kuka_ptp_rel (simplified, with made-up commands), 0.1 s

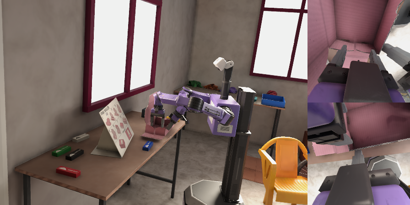R joints 104 -13 84 79 -64 -112 145, 452 156 64, 45 -13 -89, -28 -96 0, 0. L joints 116 34 66 88 -36 -101 -26, 539 156 79, -3 1 -100, -96 27 3, 72. Torso joints 561. Base. Camera 488 2154 731, 4 -97 -23, -99 -7 9

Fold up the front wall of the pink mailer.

R: PTP_REL {A1 -0.04, A2 -0.11, A3 -0.04, A4 -0.10, A5 -0.05, A6 0.05, A7 0.00}
L: GRIP(71.8)
